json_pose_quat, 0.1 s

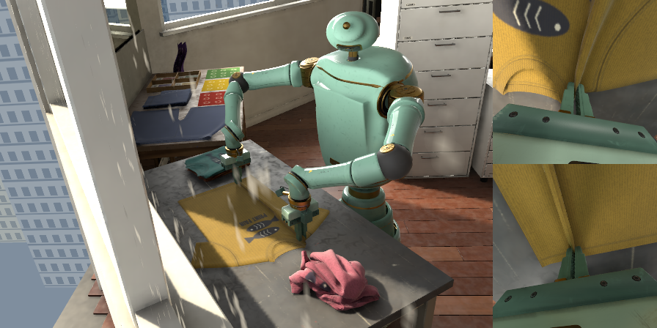R 460 -229 815, 0 1 -100, 100 0 0, 4. L 458 211 814, -1 0 -100, -100 0 1, 6. Base. Camera 1077 1137 1676, -39 -80 -47, -88 47 -8
{"right": {"position": [0.460, -0.229, 0.815], "rotation": [0.003, -0.707, -0.707, -0.001], "gripper": 0.004}, "left": {"position": [0.458, 0.211, 0.814], "rotation": [0.001, 0.705, -0.709, -0.004], "gripper": 0.006}, "base": [0.000, 0.000, 0.000]}

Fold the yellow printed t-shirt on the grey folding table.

{"right": {"position": [0.460, -0.230, 0.813]}, "left": {"position": [0.458, 0.211, 0.813], "gripper": 0.001}}
